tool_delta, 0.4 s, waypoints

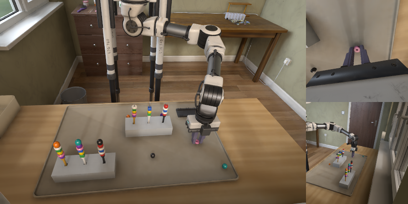R 205 566 462, 0 100 0, 99 0 11, 19. Base. Camera 1366, 3 63 77, 100 -5 0

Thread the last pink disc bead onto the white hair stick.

R513472453500500500482 B500500500
